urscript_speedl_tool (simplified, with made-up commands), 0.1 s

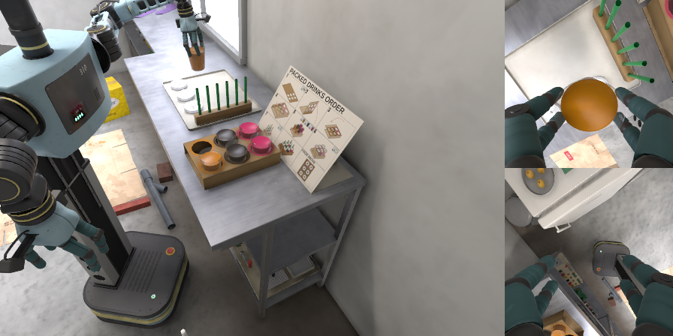R -328 510 285, 0 100 0, -100 0 5, 84, tips 18 -50 132, 19 50 131, -19 50 131, -19 -50 131. L -230 531 1247, 14 99 1, -5 1 -100, 61, tips 19 39 131, 19 -38 131, -19 -39 131, -19 40 131. Base. Camera 1698, 1 70 71, 100 -1 0

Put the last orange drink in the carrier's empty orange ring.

right: speedl(in_tool([0.003, 0.000, 0.001, 0.00, 0.00, 0.00]), a=5)
right: rq_move(63)
right: set_thumb([0.000, 0.000, 0.000])
right: set_index([0.000, 0.000, 0.000])
right: set_middle([0.000, 0.000, 0.000])
right: set_ring([0.000, 0.000, 0.000])
left: speedl(in_tool([0.057, 0.228, 0.010, -0.04, 0.00, 0.19]), a=5)
left: rq_move(149)
left: set_thumb([0.000, 0.000, 0.000])
left: set_index([0.000, 0.000, 0.000])
left: set_middle([0.000, 0.000, 0.000])
left: set_ring([0.000, 0.000, 0.000])
set_base([0.000, 0.000, 0.00])
